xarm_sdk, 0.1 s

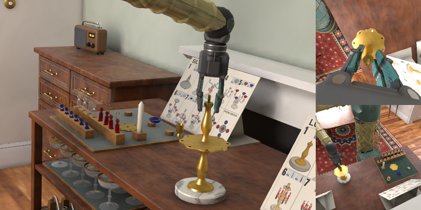R 743 -557 279, -1 1 -100, 83 -56 -2, 34. Base. Camera -111 -1728 657, 49 83 -26, 87 -49 7
arm.set_servo_cartesian([743.0, -557.4, 279.1, -179.1, 0.0, 56.2])
arm.set_gripper_position(259)
base.move(0.0, 0.0, 0.0)

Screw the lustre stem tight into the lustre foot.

arm.set_servo_cartesian([743.0, -556.9, 279.4, -179.2, -0.5, 80.7])
